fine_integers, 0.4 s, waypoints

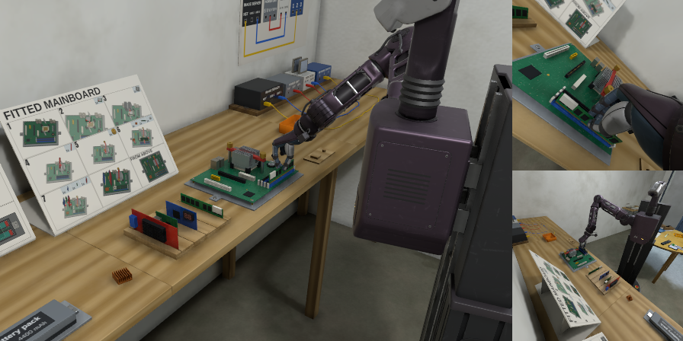R 369 -401 55, 0 1 -100, 96 -26 0, 0, tips 13 33 104, 21 45 106, 6 45 105, -9 36 47, -18 35 42. Base. Camera 68 838 651, 26 -86 -43, -95 -31 5
36885,-40058,5482,-24928,-19010,-106,0,1330,3269,10443,2067,4511,10590,559,4525,10528,-882,3579,4667,-1842,3538,4245,0,0,0

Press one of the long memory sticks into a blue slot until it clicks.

36784,-39997,4820,-24933,-19017,-109,0,1449,4457,10034,1861,3864,10309,518,3989,10213,-901,3599,4642,-1809,3536,4242,-10,-9,-1
